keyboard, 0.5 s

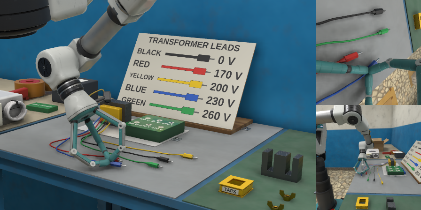R -89 436 1132, 51 78 -35, 4 -42 -91, 1, tips 0 -6 167, 5 3 166, -8 5 168. Camera 432, 0 24 97, 100 -2 0

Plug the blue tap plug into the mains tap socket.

> d6 r76 w30 i13 e9 j18 x1 middle -1 1 1
